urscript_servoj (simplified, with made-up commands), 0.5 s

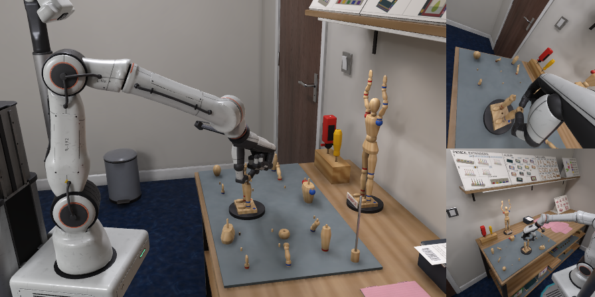R joints -21 -2 116 25 48 -77, 497 281 130, 2 0 -100, 46 89 1, 4, tips 25 48 154, 26 82 156, 9 64 89, -14 60 80, -31 59 72. Torso joints 383. Camera 626 -925 697, -16 92 -35, 99 16 -3
servoj([-0.3682, -0.0283, 2.0330, 0.4313, 0.8320, -1.3499])
rq_move(248)
set_thumb([0.025, 0.048, 0.154])
set_index([0.026, 0.082, 0.156])
set_middle([0.009, 0.064, 0.089])
set_ring([-0.014, 0.060, 0.080])
set_little([-0.031, 0.059, 0.072])
set_torso([0.383])

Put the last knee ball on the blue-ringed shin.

servoj([-0.3670, -0.0141, 2.0533, 0.4673, 0.7991, -1.3760])
rq_move(255)
set_thumb([0.026, 0.052, 0.152])
set_index([0.027, 0.078, 0.154])
set_ring([-0.015, 0.061, 0.079])
set_little([-0.030, 0.059, 0.072])
